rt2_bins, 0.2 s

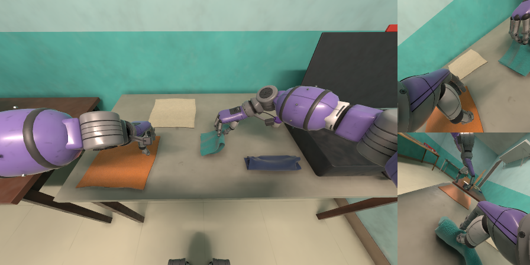R 539 -95 85, 0 24 -97, 0 97 24, 2, tips 18 34 125, 22 53 126, 2 49 126, -13 47 121. L 448 181 123, 1 0 -100, -100 0 -1, 50, tips 15 -15 124, 21 -79 125, 4 -79 125, -13 -80 122. Base. Head 0 49. Camera 162 0 519, 66 0 -75, 0 -100 0

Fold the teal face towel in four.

0 128 114 121 135 128 128 255 128 129 128 128 128 128 128 128 128 128 128 128 128 128 128 128 128 128 123 128 128 128 128 128 128 128 128 128 128 128 128 128 128 128 128 128
